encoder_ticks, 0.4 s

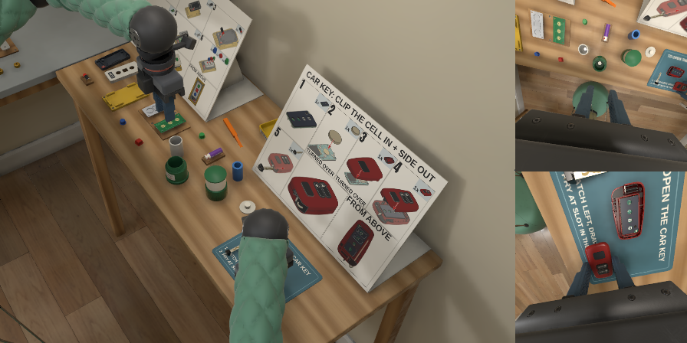R joints 78 53 -82 113 82 -91 139, 712 -244 17, 0 0 -100, 99 17 0, 39. L joints 94 43 -76 117 100 -103 -94, 654 125 234, 0 0 -100, 18 -98 0, 27. Torso joints 543. Base. Camera 423 -793 1116, 29 58 -76, 90 -43 1
2935,2655,1118,3337,2985,1011,3634,39,3113,2538,1182,3382,3183,873,977,27,543,0,0,2048

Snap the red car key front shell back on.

2938,2653,1121,3336,2988,1007,3635,32,3113,2539,1182,3382,3183,874,977,27,543,0,0,2048
